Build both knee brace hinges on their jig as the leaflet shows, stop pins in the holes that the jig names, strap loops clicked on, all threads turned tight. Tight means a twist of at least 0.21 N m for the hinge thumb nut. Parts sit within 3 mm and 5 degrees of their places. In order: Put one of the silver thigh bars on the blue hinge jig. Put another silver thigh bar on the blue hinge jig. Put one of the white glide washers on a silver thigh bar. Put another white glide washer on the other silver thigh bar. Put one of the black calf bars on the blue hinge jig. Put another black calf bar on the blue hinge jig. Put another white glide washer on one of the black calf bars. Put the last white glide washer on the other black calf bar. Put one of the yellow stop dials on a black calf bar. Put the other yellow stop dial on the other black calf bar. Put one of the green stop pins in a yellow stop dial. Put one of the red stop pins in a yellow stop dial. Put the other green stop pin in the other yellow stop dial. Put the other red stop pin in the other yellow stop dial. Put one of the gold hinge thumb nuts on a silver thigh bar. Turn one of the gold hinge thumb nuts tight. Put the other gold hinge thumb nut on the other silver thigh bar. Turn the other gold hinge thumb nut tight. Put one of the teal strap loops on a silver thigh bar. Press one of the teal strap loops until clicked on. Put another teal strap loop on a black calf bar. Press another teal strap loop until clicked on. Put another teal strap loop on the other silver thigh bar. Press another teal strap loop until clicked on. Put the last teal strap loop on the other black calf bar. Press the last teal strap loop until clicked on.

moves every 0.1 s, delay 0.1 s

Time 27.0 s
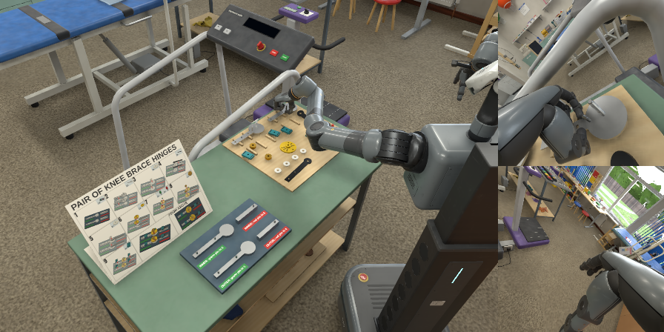C544 R706712575500600500534500594096t517487622i529606623m506607625r482607621e780679518 L544780633499600501582501443007t517471607i525439609m506456571r487459563e567730526

L500500500t501492497i499508496r500500499
hold
Lt501491497i499509495m500500499r500500498
hold
Lt502489496i499511494m500500499
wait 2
Lt502488495i499512493m500500499r500499499
L500499500
Lt502486495i499513493m500500499
Lt502486494i499514492m500500499r500500499
L500499500
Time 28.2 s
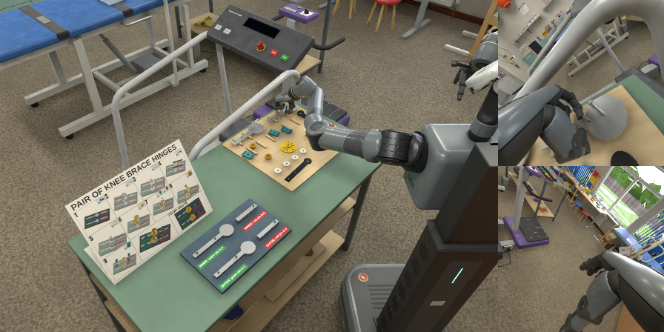C544 R706712575500600500534500594096t517487622i529606623m506607625r482607621e780679518 L544779633499600501582501443007t517471608i525439609m506456568r487458560e567730527

Lt503485493i499515491m500500499
hold
Lt503484493i499516490m500500499r500499499
hold
Lt503482492i499517489m500499499
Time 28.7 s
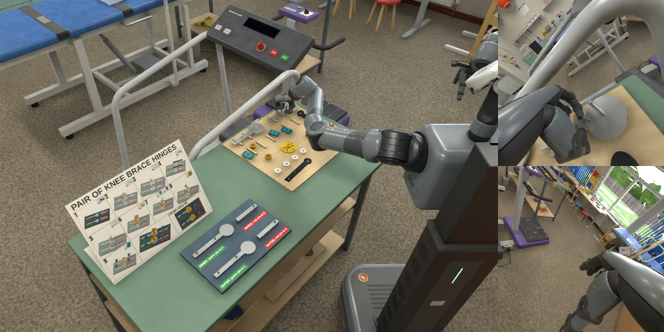C544 R706712575500600500534500594096t517487622i529606623m506607625r482607621e780679518 L544779633499600501582501443007t517471608i525439609m506456567r487458559e567730527

L500499500
Lt503481491i499518488m500500499r500500499
L500499500
Lt503480490i498519487m500500499
L500498500
Lt504479489i499520486m500500499r500500499
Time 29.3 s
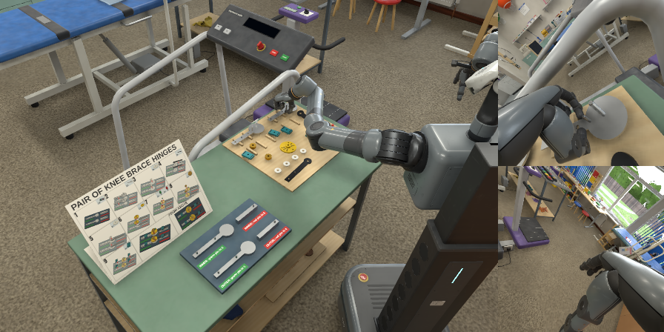C544 R706712575500600500534500594096t517487622i529606623m506607625r482607621e780679518 L544779633499600501582501443007t517471608i525439609m506456565r487458558e567730527

hold
hold
L500489499
L500477498
L496467489
L492463477
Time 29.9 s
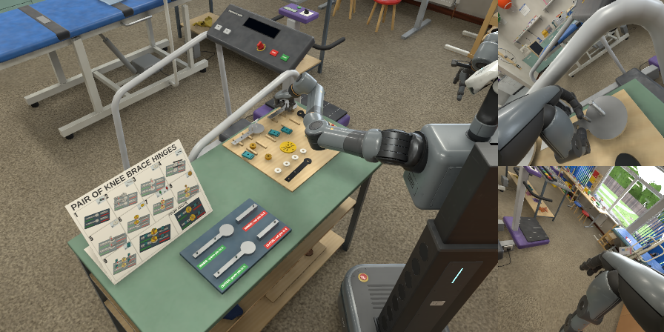C544 R706712575500600500534500594096t517487622i529606623m506607625r482607621e780679519 L544774633499600501582501443007t517471608i525439609m506456564r486458557e566729526

L486470462
L480481449e464490452
L477491442
L477496439499499499500
L478499439
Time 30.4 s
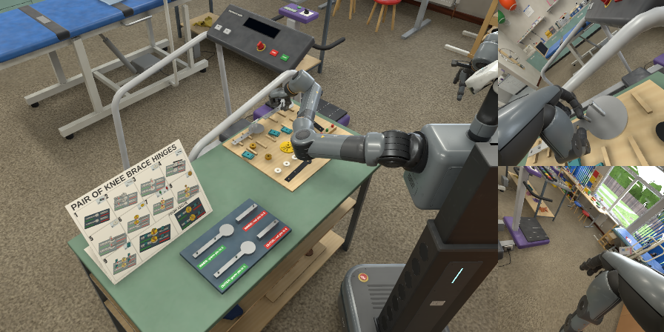C544 R706712575500600500534500594096t517487622i529606623m506607625r482607621e780679519 L535761611499600502582502443007t517471608i525439609m506456564r486458557e549724505

L478499440
L480499443e490485444
L481500445e498500448
L480500444e504509446
L478500442499499499500
